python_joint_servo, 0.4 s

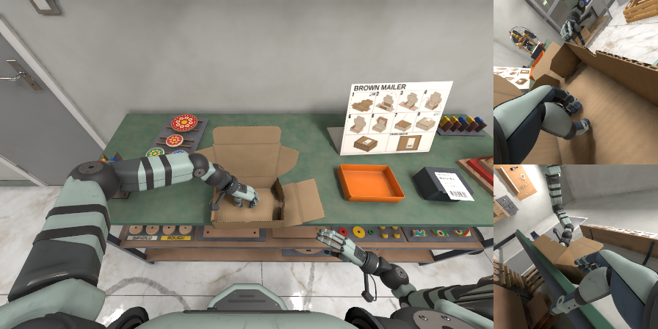R joints 36 66 54 84 -80 -44 -103, 304 -257 803, 42 72 -56, 31 46 83, 77, tips 12 -5 105, 18 85 106, 4 84 105, -10 85 102. L joints 82 26 74 91 37 -9 -115, 445 4 814, -1 1 -100, -1 100 1, 22, tips 14 -24 103, 18 -57 104, 4 -61 104, -11 -64 103. Torso joints 744. Base. Head 0 52. Camera 124 -2 1470, 62 0 -79, 0 -100 0
right.servo_j([0.633, 1.158, 0.934, 1.458, -1.397, -0.761, -1.794])
right.gripper.move(0.077)
right.move_thumb(0.012, -0.005, 0.105)
right.move_index(0.018, 0.085, 0.106)
right.move_middle(0.004, 0.084, 0.105)
right.move_ring(-0.010, 0.085, 0.102)
left.servo_j([1.427, 0.462, 1.285, 1.588, 0.649, -0.158, -2.003])
left.gripper.move(0.022)
left.move_thumb(0.014, -0.024, 0.103)
left.move_index(0.018, -0.057, 0.104)
left.move_middle(0.004, -0.061, 0.104)
left.move_ring(-0.011, -0.064, 0.103)
torso.move(0.744)
base.move(0.000, 0.000, 0.000)
head.move(0.001, 0.909)

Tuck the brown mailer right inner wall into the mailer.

right.servo_j([0.468, 1.067, 1.297, 1.290, -1.289, -0.821, -1.667])
right.move_middle(0.004, 0.085, 0.105)
left.servo_j([1.407, 0.453, 1.265, 1.562, 0.649, -0.149, -2.020])
left.gripper.move(0.034)
left.move_thumb(0.013, -0.016, 0.105)
left.move_index(0.018, -0.063, 0.106)
left.move_middle(0.004, -0.063, 0.105)
head.move(0.002, 0.907)
